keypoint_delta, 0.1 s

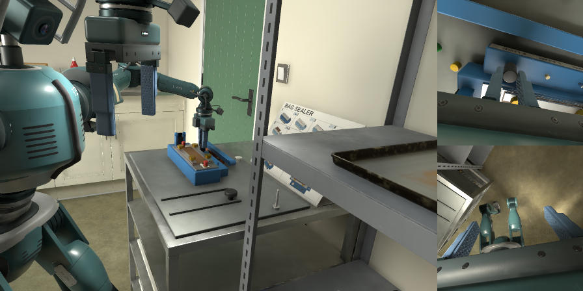R -116 98 408, 0 100 0, -21 0 -98, 110. L -45 395 1206, -1 100 0, 47 1 -88, 23. Base. Camera 481, 2 31 95, 100 -5 0

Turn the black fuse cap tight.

R500500500 L500500500488500520512500480 B500500500
